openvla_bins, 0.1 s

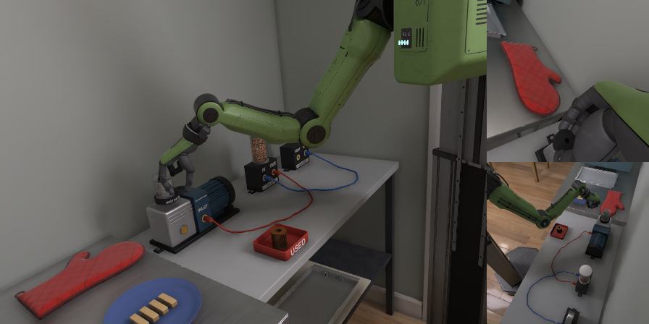R -168 69 969, 12 94 32, -99 9 9, 23, tips 15 28 124, 24 66 125, 6 66 125, -10 42 56. Base. Camera 560, -13 -94 -32

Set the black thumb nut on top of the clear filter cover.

118 113 136 130 138 131 22 128 128 128 128 128 128 128 128 128 128 128 128 128 128 128
